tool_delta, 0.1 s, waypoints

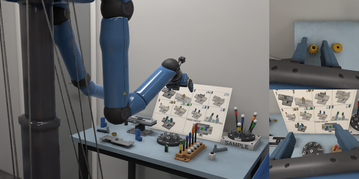R 225 259 1455, 33 53 78, 92 0 -39, 94. L -33 516 1955, 55 64 53, 69 0 -72, 34. Base. Camera 549, 0 18 98, 100 -1 0

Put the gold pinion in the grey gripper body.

R500500501501500499500 L500500500499500500472 B500500500
